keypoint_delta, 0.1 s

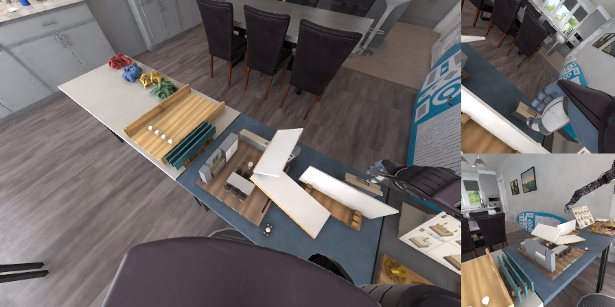R 482 492 214, 2 100 4, 57 -5 82, 20, tips 13 23 104, 20 55 105, 6 55 105, -8 33 56, -18 33 50. Base. Head 10 58. Camera 752, 0 85 53, 100 0 0

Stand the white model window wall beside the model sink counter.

R500521500498501496503501503t500500500i500500500m500500500r500500500l500500500 B500500500 E499500
